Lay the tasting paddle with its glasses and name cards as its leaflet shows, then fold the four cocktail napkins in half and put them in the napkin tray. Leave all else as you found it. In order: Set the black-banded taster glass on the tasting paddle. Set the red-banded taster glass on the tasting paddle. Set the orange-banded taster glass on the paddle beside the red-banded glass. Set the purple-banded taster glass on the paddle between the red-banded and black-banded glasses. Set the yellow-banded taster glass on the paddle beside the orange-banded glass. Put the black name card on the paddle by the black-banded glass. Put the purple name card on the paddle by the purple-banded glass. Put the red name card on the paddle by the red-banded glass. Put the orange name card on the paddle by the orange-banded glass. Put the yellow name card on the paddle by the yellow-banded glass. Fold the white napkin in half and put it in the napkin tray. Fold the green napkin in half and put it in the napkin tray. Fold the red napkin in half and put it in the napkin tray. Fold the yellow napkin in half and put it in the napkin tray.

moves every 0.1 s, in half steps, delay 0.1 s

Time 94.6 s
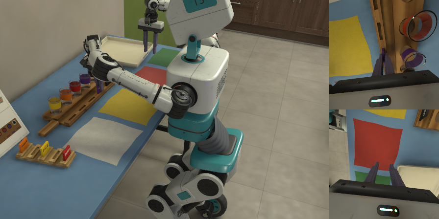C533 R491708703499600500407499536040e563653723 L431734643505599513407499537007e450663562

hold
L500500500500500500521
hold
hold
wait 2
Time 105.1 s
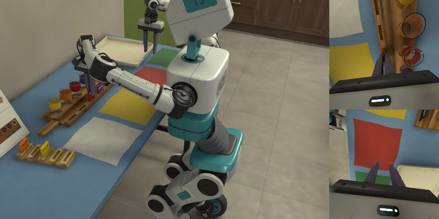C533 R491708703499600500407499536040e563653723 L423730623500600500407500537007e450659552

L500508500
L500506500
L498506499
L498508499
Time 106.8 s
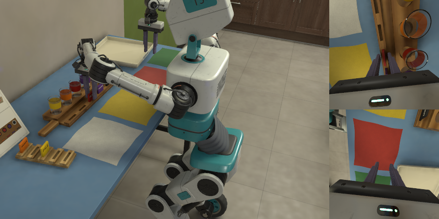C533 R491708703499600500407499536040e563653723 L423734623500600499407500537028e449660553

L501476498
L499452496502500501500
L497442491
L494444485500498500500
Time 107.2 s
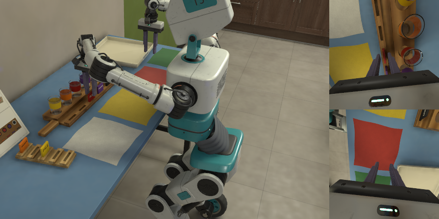C533 R491708702499600500407499535040e563653723 L423726622499600500407499537028e450657551

L492460479497498501500e508480490
L487478468495498503500e507482485
L481488454493496502500e503488478
L476488444493496502500e499494470
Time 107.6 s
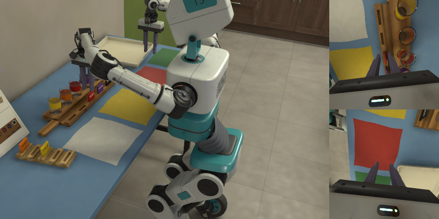C533 R491708703500600500407499536040e563653723 L420720615498600497406499535028e451654548

L471490434493498502500e499496464
L467492428493498502500e500496462
L462492422493496502500e500498460
L461492420491496501500e503500459
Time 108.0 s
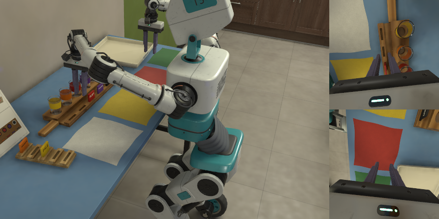C533 R491708703499600500407499535040e563653723 L413718599497600492405499532028e451653539

L460494417493498502500e500502460
L460496417493498502500e502502461
L460498417493496502500e501504465
L460498422493496502500e502504469
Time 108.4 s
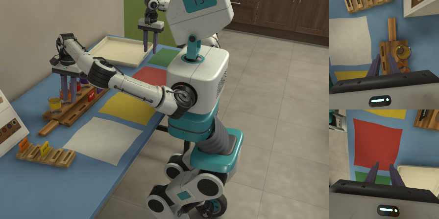C533 R491708702499600500407499535040e563653723 L404717581496599487405500530028e452654530

L460500428493496502500
L462500431
L459500432497498501500
L457502433499496502500
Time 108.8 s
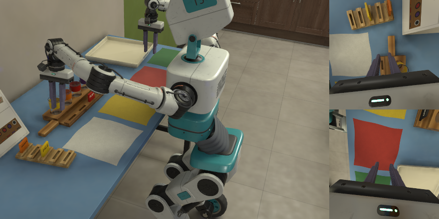C533 R491708703499600500407499536040e563653723 L395717566495599484404500528028e452656524

L455504433e498508487
L453502432500498500500e497506495
L452502434500496500500
L452506436
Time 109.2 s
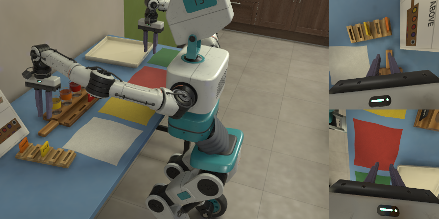C533 R491708703499600500407499536040e563653723 L385717551496599484403500526028e451658522

L455508437497498501500
L459506438497496501500
L466508443
L469512446499498502500
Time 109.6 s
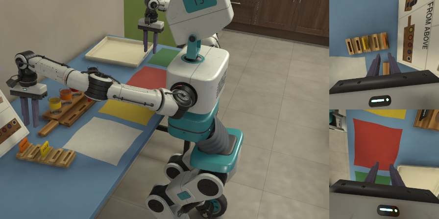C533 R491708703499600500407499536040e563653723 L377719538497599484403501523028e449663524

L476520452499498502500
L483530456
L488544465
L493554477e500516481
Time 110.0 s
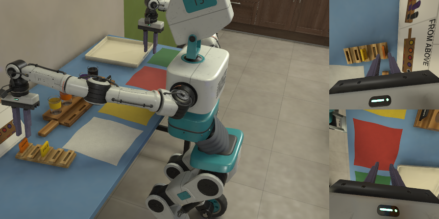C533 R491708703499600500407499535040e563653723 L373724529497599484403500523028e448666524

L496550486
R500500500 L498536493
L499520497
hold
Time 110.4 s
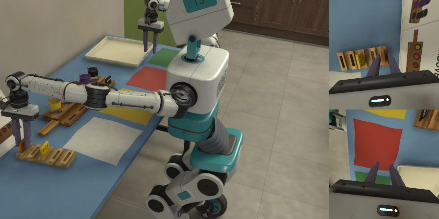C533 R491708702499600500407499535040e563653723 L372734526496599483403500523028e448670521

hold
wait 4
L500500500500498500472
hold
L500500500500500500500
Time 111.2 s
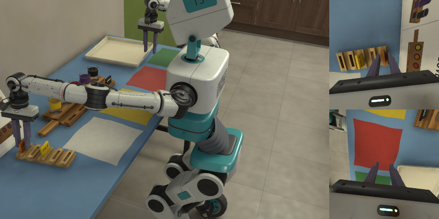C533 R491708702499600500407499535040e563653723 L372734526496599483402500522028e448670521

hold
L500500500
hold
hold
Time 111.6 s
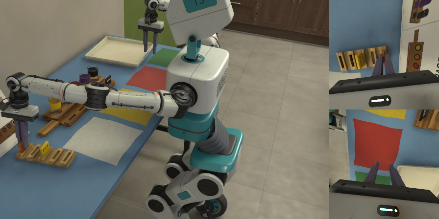C533 R491708702499600500407499535040e563653723 L372734526496599483402500522007e448670521

hold
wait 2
L500482500
L501462503
L506448513
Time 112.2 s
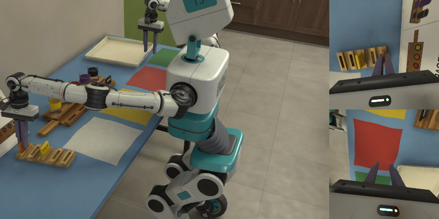C533 R491708702500600500407499535040e563653723 L372733526496599483402500522007e448670521

L513448525
L520462536500504500500
L527480540500506500500
L536492545500508500500e514478477
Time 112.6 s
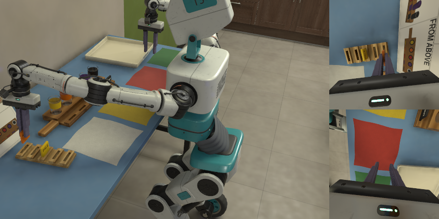C533 R491708703500600500407499536040e563653723 L375722532495599483403499524007e450664520

L542494552501508498500e515478480
L547494555501506498500e512482483
L548496558501506498500e511486487
L550496561500508500500e509488492
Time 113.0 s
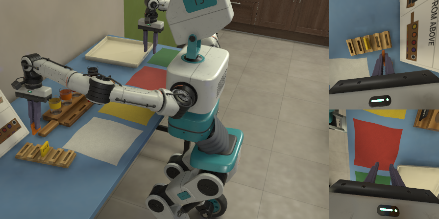C533 R491708702499600500407499535040e563653723 L385721543494598483404499529007e453659516

L551496563501508498500e507488498
L548498564501506498500e502490507
L545500563501506498500e500488513
L538500563501506498500
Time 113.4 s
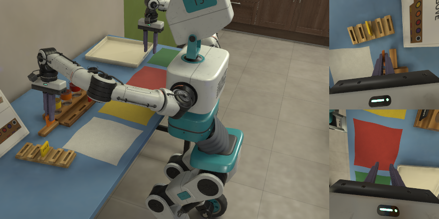C533 R491708702499600500407499536040e563653723 L394720555494598484406499534007e454658516

L534500564
L531504565500502500500
L529504564
L529506564e496490539
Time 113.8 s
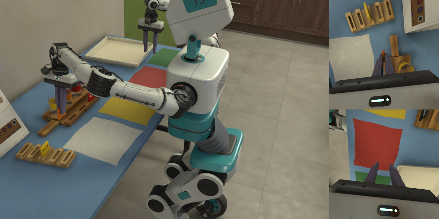C533 R491708702500600500407499536040e563653723 L402720571493598483407500537007e452656523

L527508566
L527508566
L527510566
L527512566
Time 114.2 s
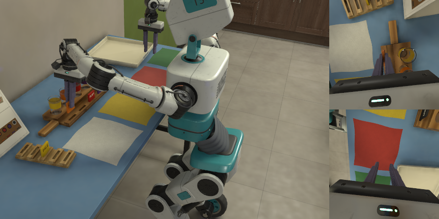C533 R491708702500600500407499535040e563653723 L409722585493598483407500537007e451655533

L527514566e498496550
L524518561
L519522551
L510526533
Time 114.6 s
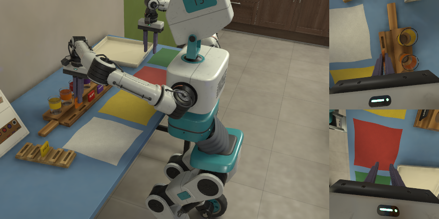C533 R491708703499600500407499536040e563653723 L414726599493598483407500537007e450655543

L505526516
L502516507
hold
L500500500
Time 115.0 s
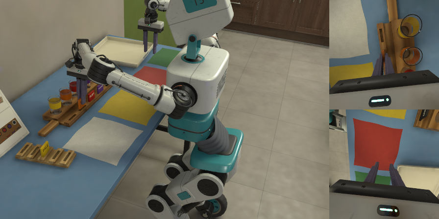C533 R491708702499600500407499535040e563653723 L415730603493598484407500536007e450657545

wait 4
L500502500
L500506500
L501508498
L499508497
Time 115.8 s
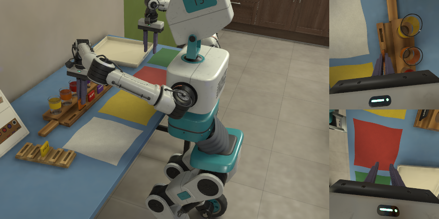C533 R491708702499600500407499536040e563653723 L415731602493598484407500537007e449657545

L500508500
L500508500
L500506500
L500506500
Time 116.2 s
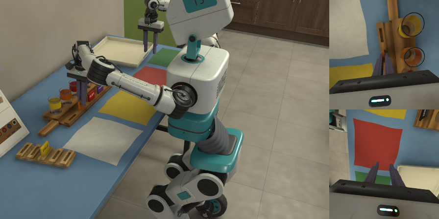C533 R491708702499600500407499536040e563653723 L415732602493598484407500537007e449658545

L500508500
L500508500
L500506500
hold
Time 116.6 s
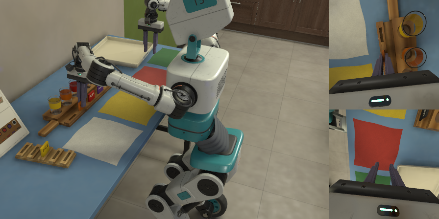C533 R491708702499600500407499535040e563653723 L415734602493598484407500537007e449659544

hold
L500502500501500498521
hold
hold
hold
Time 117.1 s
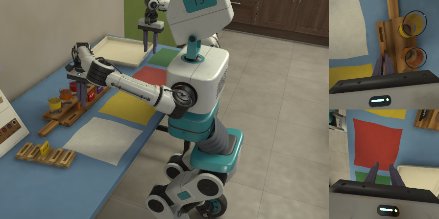C533 R491708702499600500407499535040e563653723 L415734602494599484407500537010e449659544

hold
hold
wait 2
L499476497
L499452496499500502500e511474499
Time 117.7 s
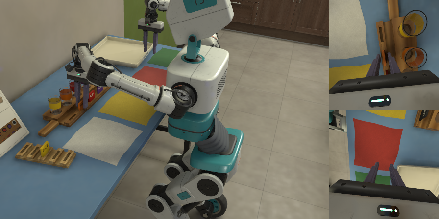C533 R491708702500600500407499536040e563653723 L415732602494599484407500537028e449658544

L498440493e514470496
L496444486e510478489
L494460475504498499500e505486472
L494476462507496498500e504492455
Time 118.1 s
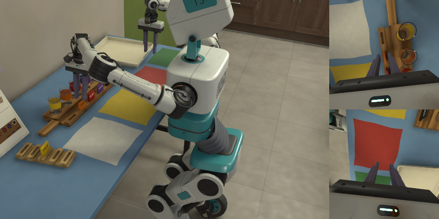C533 R491708703499600500407499535040e563653723 L414722600493599484407499536028e451654543

L492486447508496496500e505498441
L488488433508496496500e507502429
L486490422509496497500e509506421
L486492415509496497500e514510420
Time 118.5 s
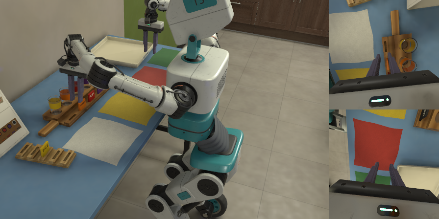C533 R491708702499600500407499536040e563653723 L412718585496600492406499533028e453653526

L484492413508496496500e517514423
L484494413508496496500e517516430
L481496416508496496500e517520436
L482500420506496496500e517518447
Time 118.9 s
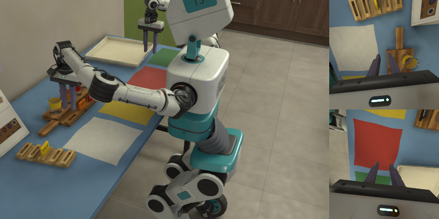C533 R491708702499600500407499535040e563653723 L408717566499600498405499530028e457657509

L479502424503496497500e516514457
L475500422500496500500
L472502417499496502500
L472504417500494500500
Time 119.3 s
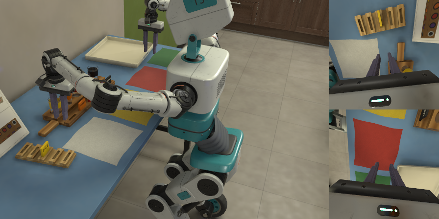C533 R491708702499600500407499535040e563653723 L404717551500600500404500528028e459660502

L472506419
L473508422498496499500e510508482
L477508429497496501500
L478510438497496501500
